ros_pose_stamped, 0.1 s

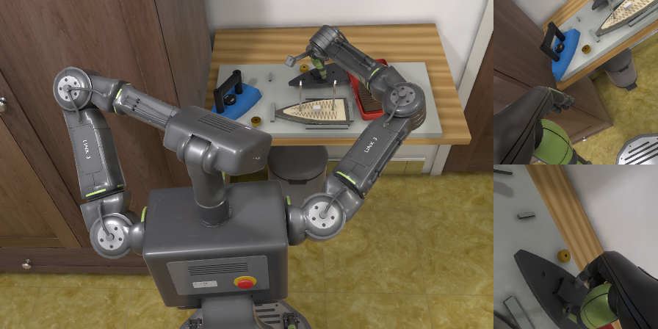R 624 -308 79, 6 -27 -96, 97 24 0, 11, tips 16 29 124, 15 66 125, 7 44 63, -10 42 57, -22 41 52. L 231 -8 132, -12 0 -99, -99 0 12, 96, tips 15 12 123, 21 -106 124, 4 -106 125, -13 -107 122, -28 -104 102. Base. Camera -554 -101 1074, 64 3 -77, -4 -100 -7
right_pose: {position: {x: 0.6235, y: -0.3075, z: 0.0791}, orientation: {x: 0.610, y: 0.780, z: -0.088, w: 0.109}}
right_gripper: {position: 0.0110}
right_thumb: {thumb_x: 0.0161, thumb_y: 0.0294, thumb_z: 0.1240}
right_index: {index_x: 0.0150, index_y: 0.0663, index_z: 0.1254}
right_middle: {middle_x: 0.0068, middle_y: 0.0444, middle_z: 0.0630}
right_ring: {ring_x: -0.0097, ring_y: 0.0418, ring_z: 0.0566}
right_little: {little_x: -0.0218, little_y: 0.0413, little_z: 0.0516}
left_pose: {position: {x: 0.2312, y: -0.0076, z: 0.1321}, orientation: {x: 0.706, y: -0.705, z: -0.044, w: 0.042}}
left_gripper: {position: 0.0960}
left_thumb: {thumb_x: 0.0151, thumb_y: 0.0120, thumb_z: 0.1231}
left_index: {index_x: 0.0211, index_y: -0.1057, index_z: 0.1242}
left_middle: {middle_x: 0.0040, middle_y: -0.1062, middle_z: 0.1253}
left_ring: {ring_x: -0.0125, ring_y: -0.1069, ring_z: 0.1215}
left_little: {little_x: -0.0281, little_y: -0.1044, little_z: 0.1022}
base: {forward: 0.0000, left: 0.0000, turn_left: 0.000}

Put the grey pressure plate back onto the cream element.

right_pose: {position: {x: 0.6111, y: -0.3039, z: 0.1318}, orientation: {x: 0.626, y: 0.767, z: -0.090, w: 0.107}}
right_gripper: {position: 0.0000}
right_thumb: {thumb_x: 0.0198, thumb_y: 0.0664, thumb_z: 0.1061}
right_index: {index_x: 0.0227, index_y: 0.0269, index_z: 0.1054}
right_middle: {middle_x: 0.0068, middle_y: 0.0445, middle_z: 0.0626}
right_ring: {ring_x: -0.0108, ring_y: 0.0428, ring_z: 0.0556}
right_little: {little_x: -0.0218, little_y: 0.0423, little_z: 0.0506}
left_pose: {position: {x: 0.2303, y: -0.0071, z: 0.1318}, orientation: {x: 0.706, y: -0.705, z: -0.043, w: 0.042}}
